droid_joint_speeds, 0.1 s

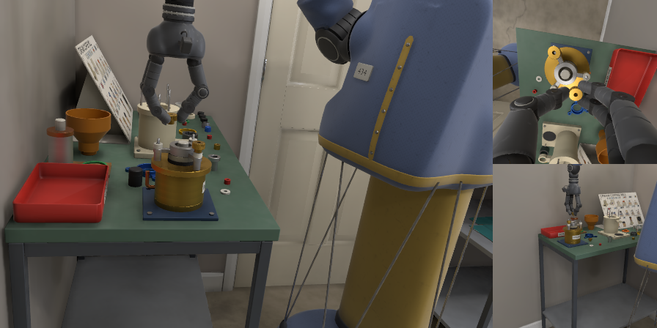R joints 140 14 -138 114 -42 33 -164, 683 -44 197, 0 0 -100, 97 -23 0, 12, tips 0 -20 176, 15 15 178, -15 15 178. Torso joints 624. Camera 1015 743 400, -53 -78 -33, -85 52 13

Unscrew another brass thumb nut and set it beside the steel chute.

[-0.07, 0.43, 0.35, 0.53, -0.41, -0.35, 0.18, 1.00, 0.000, 0.010, 0.000, 0.000, -0.010, 0.000, 0.000, 0.000, 0.000, -0.007]
